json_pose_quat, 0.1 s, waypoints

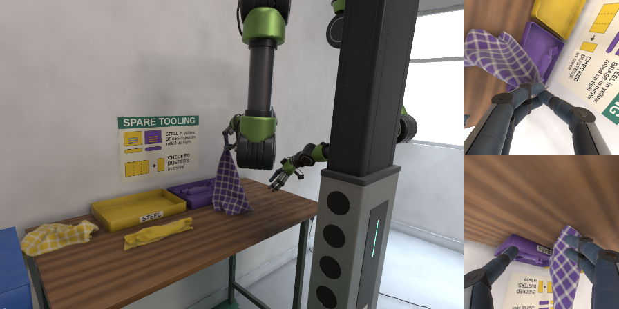R 357 -196 952, 52 36 -78, -69 71 -13, 69, tips 0 -44 146, 12 43 147, -12 43 147. L 458 0 1138, 62 -1 -79, 75 31 59, 0, tips 0 4 144, 12 -5 147, -12 -4 146. Base. Camera -430 777 1344, 73 -66 -21, -66 -75 4
{"right": {"position": [0.357, -0.196, 0.952], "rotation": [0.328, -0.376, 0.864, 0.066], "gripper": 0.069, "thumb": [0.000, -0.044, 0.146], "index": [0.012, 0.043, 0.147], "middle": [-0.012, 0.043, 0.147]}, "left": {"position": [0.458, 0.000, 1.138], "rotation": [0.266, 0.557, 0.763, 0.190], "gripper": 0.000, "thumb": [0.000, 0.004, 0.144], "index": [0.012, -0.005, 0.147], "middle": [-0.012, -0.004, 0.146]}, "base": [0.000, 0.000, 0.000]}

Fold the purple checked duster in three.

{"right": {"position": [0.361, -0.199, 0.955], "rotation": [0.351, -0.347, 0.867, 0.074], "gripper": 0.070}, "left": {"position": [0.466, -0.011, 1.155], "rotation": [0.287, 0.540, 0.766, 0.199], "thumb": [0.000, -0.019, 0.130], "index": [0.012, 0.015, 0.136], "middle": [-0.012, 0.015, 0.136]}}
